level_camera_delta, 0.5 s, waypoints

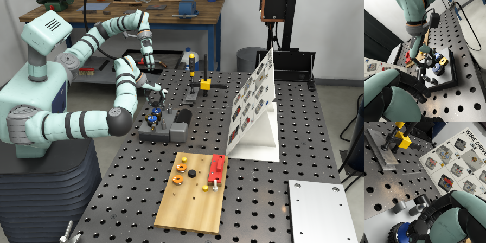R -145 702 1195, 0 100 0, 99 0 15, 18, tips 14 23 104, 17 55 105, 3 52 105. L -181 622 1382, 0 100 0, -37 0 93, 35, tips 13 -16 104, 18 -63 105, 3 -63 105. Camera 814, -3 55 83, 100 5 0

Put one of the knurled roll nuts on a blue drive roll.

R499506499504500496485t501511498i500493498m500495498 L500500500500500500501t500500500i500500499m500500500
